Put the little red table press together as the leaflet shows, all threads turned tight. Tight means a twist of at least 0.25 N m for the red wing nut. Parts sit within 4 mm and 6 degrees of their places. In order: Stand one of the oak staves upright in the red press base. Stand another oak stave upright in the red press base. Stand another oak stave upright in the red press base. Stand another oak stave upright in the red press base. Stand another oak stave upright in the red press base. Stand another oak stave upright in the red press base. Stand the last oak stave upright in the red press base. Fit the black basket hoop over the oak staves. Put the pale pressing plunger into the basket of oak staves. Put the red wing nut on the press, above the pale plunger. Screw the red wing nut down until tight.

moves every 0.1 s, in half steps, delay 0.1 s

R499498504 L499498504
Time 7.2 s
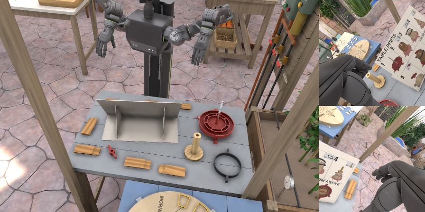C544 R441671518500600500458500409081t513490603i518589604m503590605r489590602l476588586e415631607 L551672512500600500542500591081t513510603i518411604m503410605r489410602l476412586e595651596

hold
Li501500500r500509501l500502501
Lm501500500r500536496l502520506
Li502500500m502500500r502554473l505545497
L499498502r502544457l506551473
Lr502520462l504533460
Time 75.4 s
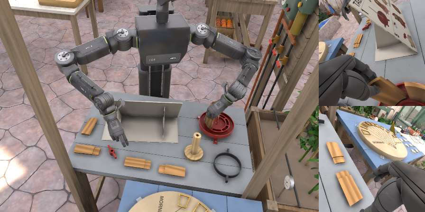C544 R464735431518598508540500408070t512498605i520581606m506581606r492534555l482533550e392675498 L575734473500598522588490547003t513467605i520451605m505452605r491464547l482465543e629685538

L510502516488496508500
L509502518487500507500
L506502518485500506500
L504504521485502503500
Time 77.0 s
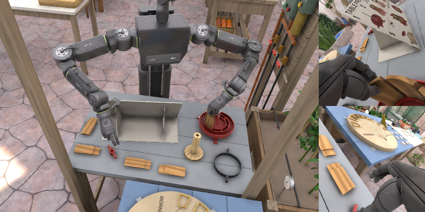C544 R452735433517598505527501404066t513501605i520579606m506579606r492534555l482533550e388673504 L577736479494600501587504548003t513467605i520451605m505452605r491464547l482465543e634682553

R384502519500534513500t500499500i500501500m500499500r500500501l500500501 Lt500501500i500499500m500499500
R390510518499532514500t500506500i500497500m500496500r500500499l500500499 Lt500501500i500498500m500498500
R395518518500530513500t500495499i500500499m500502500r500500501l500500501 L500494503t500501500i499498500m500498500
R404534517500526513500 L499468502t500502500i500498500m500498500
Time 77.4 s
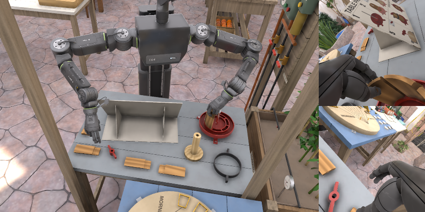C544 R432736435510599502508502400059t512505605i520577606m506576605r492534555l482533550e383668514 L577737479495600501587504549007t513469605i520450606m505450606r491464547l482465543e634682554

R415548516498522512500i500501500 L496436499t500507500i500495500m500495500r500501501l500501501
R427566513498518512500 L494412498t500509500i500493500m500493500r500501504l500501503
R439580512498516509500t500499500 L494410498i500495500m500495500r500501503
R451596509498512509500 L496436499r500501506l501501505
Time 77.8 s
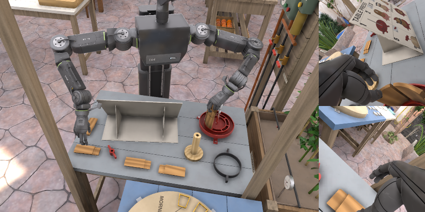C544 R419743437505600501496501400064t512501604i520578605m506578605r492534555l482533550e382667519 L577729479495600500587504549017t513475605i520445605m505445606r492465549l482466544e634680554

R460600508499508507500 L497466500r500501504
R475574505 Lr500500504
R488538506499502504500 Lr500500502
R497510503 Ll500500501
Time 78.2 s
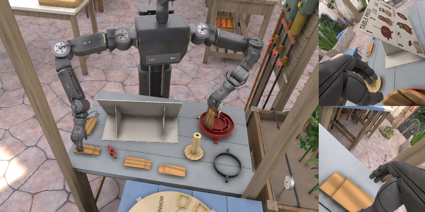C544 R411759438501600501490501400065t512501604i520578606m506578605r492534555l482533550e383671515 L576721479495600500587504549023t513478605i520443606m505443606r492466555l482467549e634678553

hold
hold
hold
hold
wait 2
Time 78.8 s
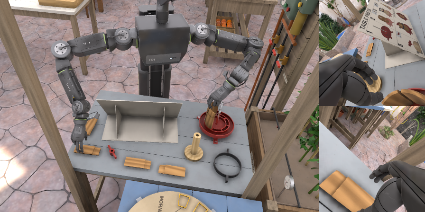C544 R411760438500600500490500401065t512501604i520578606m506578605r492534555l482533550e384672515 L576721479495600501587504549023t513479605i520443606m505443606r492466555l482467550e634678553

R502496501 L503498503
hold
hold
L500500503
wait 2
R501520506
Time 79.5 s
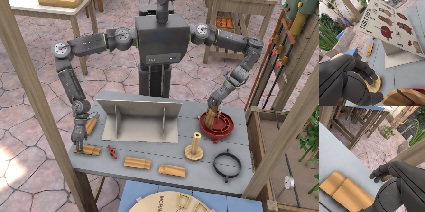C544 R411760438500600500490500401065t512501604i520578606m506578605r492534555l482533550e384672515 L576721479495600500587504549023t513479605i520443606m505443606r492466555l482467550e634678554

R502540507
R501558508500502500500
R502560507
R501542506
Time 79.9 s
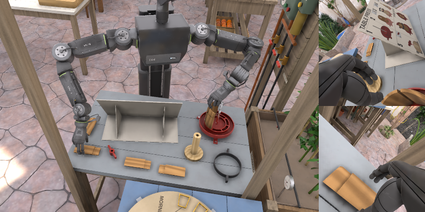C544 R411765439500600500490500401065t512501604i520578606m506578605r492534555l482533550e384674513 L576721479495600500587504549023t513479605i520443606m505443606r492466555l482467550e634678554

R502522504
hold
Rt500504500i500498500m500497500
Rt500506500i500496500m500495500
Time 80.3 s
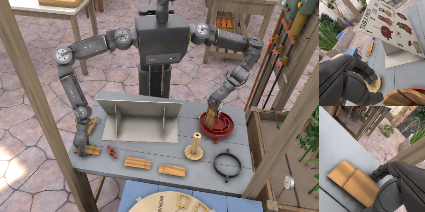C544 R412771439500600500489500401065t512501604i520578606m506578605r492534555l482533550e385677511 L576721479495600500587504549023t513479605i520443606m505443606r492466555l482467550e634678554

Rt500506500m500495500
Rt500506500i500496500m500495500
Rt500505500i500496500m500495500
Rt500505500i500496500m500495500
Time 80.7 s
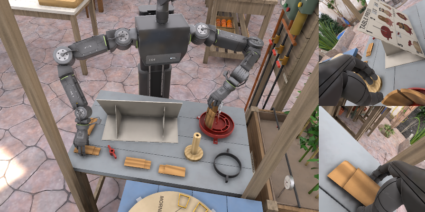C544 R412771439500600500489500401052t512508604i520573606m505572605r492534555l482533550e386677511 L576721479495600501587504549023t513479605i520443606m505443606r492466555l482467550e634678554

Rt500505500i500496500m500495500
Rt500499500i500496500m499500500
Rt500499500i500496500m500501500
Rt500503500i500499500m500498500
Rt501512499i500497499m500494499r500500498l500500498
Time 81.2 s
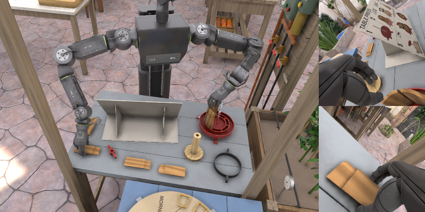C544 R412771439500600500489500401048t512509604i520568606m505570605r492534555l482533550e386677511 L576721479495600500587504549023t513479605i520443606m505443606r492466555l482467550e634678554

Rt501520497i499494499m500491498l501500498
Rt501521497i499491499m500490498r500500497
Ri499490499m500489498l501501498
Rt501519497i500489499m500488498r500500498l501500498
Rr500500498l500500498
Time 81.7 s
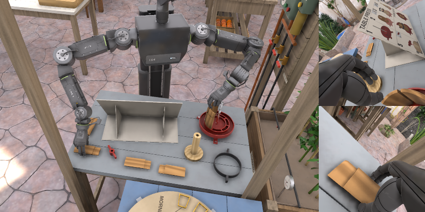C544 R412771439500600500489500401043t513513604i520568605m505568605r492534553l483533548e386677511 L576721479495600501587504549023t513479605i520443606m505443606r492466555l482467550e634678554

Rr500500498l500500498
hold
Rt501520496r500500498l500500498
R502484501 L491486492495500506500t500503500i500497500m500497500
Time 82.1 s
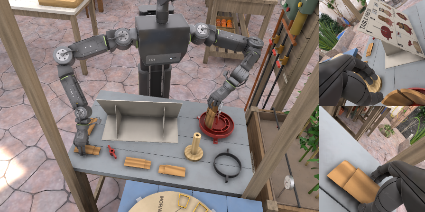C544 R412771439500600500489500401042t513512604i520567605m506567605r492534551l482533546e386677511 L576721479495600500587504549023t513479605i520443606m505443606r492466555l482467550e634678554

R502456501 L475466474485502519500
R504426501500498497500r500501498l500501499 L457444457476504529500
R512404502 L448434450470504537500e493510474
R520390501501496496500 L446432446468504539500
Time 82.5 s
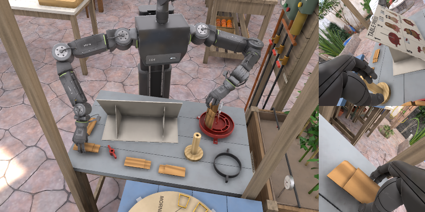C544 R412763439500600500489500401042t513513604i520567605m506567605r492534548l482534544e384674513 L571715474484598492587517547029t513481605i520440606m505440606r492466555l482467550e634679552

R530378501499496494500 L445432445467504540500
R536370501499494494500 L445432445467504540500
R538366500499494492500t502520496r499501499l500501499 L445432445466504539500
R541366500501492493500e492478529 L446432446466504539500
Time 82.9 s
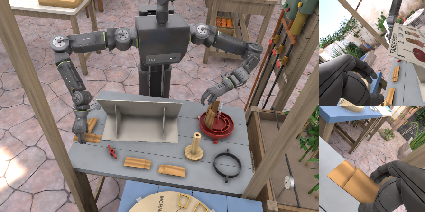C544 R417743439503600500492500400042t512513604i520567605m506567605r492534548l482534544e382667520 L561703463463589475581545539029t513481605i520440606m505440606r492466555l482467550e633682547

R546370501499492492500e494486521 L445434445466504539500
R551378500500492490500e497494510 L445436445468504539500
R558388498499490489500 L445434445468504539500
R567400497500490487500 L454446455473504533500
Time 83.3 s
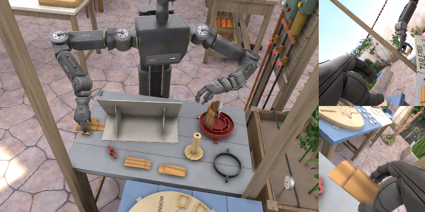C544 R424722439508600500496500400042t513513604i520567605m506567605r491535547l482535543e381663524 L552692453444573461569567526029t513481605i520440606m505440606r492466555l482467550e628689539

R577414498499488486500 L472466474482502522500
R587428498500486484500 L488486490
R597440499498484483500
R607454499500484482500
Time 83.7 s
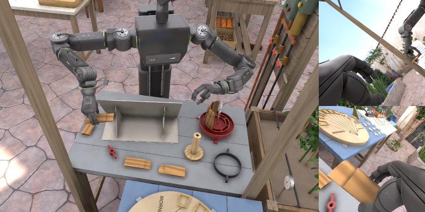C544 R437708438515599500503500400042t513513604i520567605m506567605r491535547l482535543e381664521 L546686448435562455561577518029t513481605i520440606m505440606r492466555l482467550e623696533

R616466497499482479500
R625480496501480477500
R630490495499478476500
R635496496497478475500e539522421
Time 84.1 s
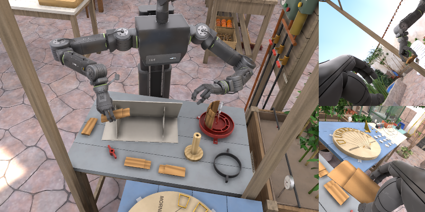C544 R457702437527596503514499401042t513513604i520567605m506567605r491535547l482535543e385666511 L546686448435561455561577518029t513481605i520440606m505440606r492466555l482467550e623696533

R637498496497478475500e542518420
R639498497497478475500
R639500494497480475500
R639500494497480475500
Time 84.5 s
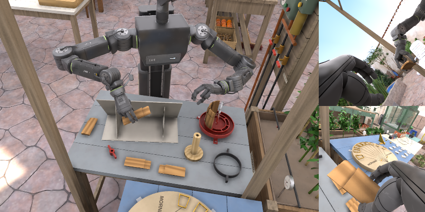C544 R481702437539592506526496403042t513513604i520567605m506567605r491535547l482535543e391669498 L546686448435561455561577518029t513481605i520440606m505440606r492466555l482467550e623696533

R639500494497478475500
R639500494497478475500
R639500494499478473500
R639500494499480473500
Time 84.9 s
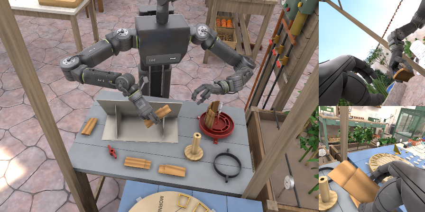C544 R501702436549586511535491407042t513513604i520567605m506567605r491535547l482535543e403675485 L546686448435561455561577518029t513481605i520440606m505440606r492466555l482467550e623696533

R639502494497480475500e593534439
R613500497496482479500
R571500498
R528500500498496493500
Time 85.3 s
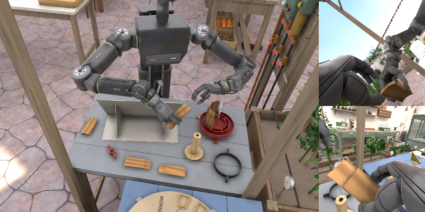C544 R526702435560578518546485412042t513513604i520567605m506567605r491535547l482535543e417680475 L547686448435561455561577518029t513481605i520440606m505440606r492466555l482467550e623696533

hold
L497498503
hold
hold
